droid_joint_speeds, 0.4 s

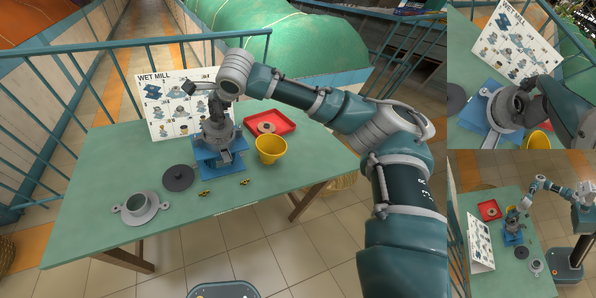R joints 90 34 -78 103 63 -81 55, 583 -14 223, 0 0 -100, 97 24 0, 49, tips 15 14 125, 25 78 125, 7 79 125, -10 42 56, -22 41 51. Torso joints 607. Base. Head -3 47. Camera 133 -8 567, 67 -4 -74, -6 -100 0

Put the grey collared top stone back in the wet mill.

[-0.06, 0.02, -0.02, 0.03, -0.06, 0.04, 0.02, 0.64, 0.000, 0.000, 0.000, 0.000, 0.000, 0.000, 0.000, 0.000, 0.000, 0.000, 0.000, 0.000, 0.000, 0.000, 0.000, 0.000, 0.000, 0.000, 0.000, 0.00, 0.00]
